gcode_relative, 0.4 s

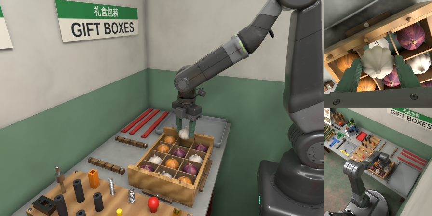R 467 -28 97, 0 0 -100, -92 38 0, 52. Base. Camera 291 638 499, 35 -85 -40, -92 -38 0

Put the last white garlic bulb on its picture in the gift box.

G91 G1 X-1.2 Y2.9 Z-9.1 A0.1 B0.1 C0.2 S46.8
